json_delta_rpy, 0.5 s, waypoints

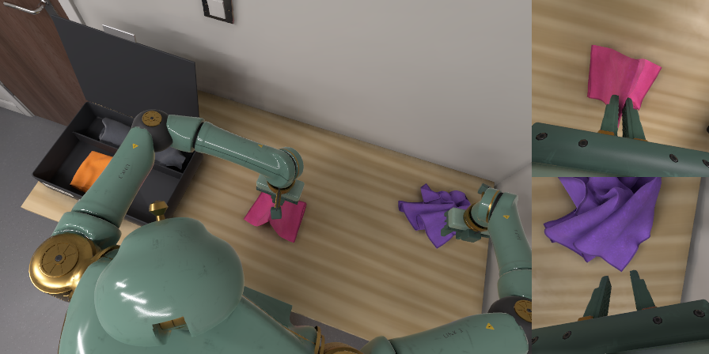R 515 -503 888, -1 -1 -100, 16 -99 1, 30. L 419 -24 927, 1 -1 -100, 1 100 -1, 8. Base. Camera 76 -100 1838, 39 13 -91, 36 -93 2

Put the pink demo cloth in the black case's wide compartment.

{"right": {"position": {"x": 0.0, "y": 0.1, "z": 0.0}}, "left": {"position": {"x": -11.8, "y": 18.5, "z": 50.8}, "rotation": {"roll": 0.1, "pitch": 0.2, "yaw": 0.0}, "grip": 0.06}}
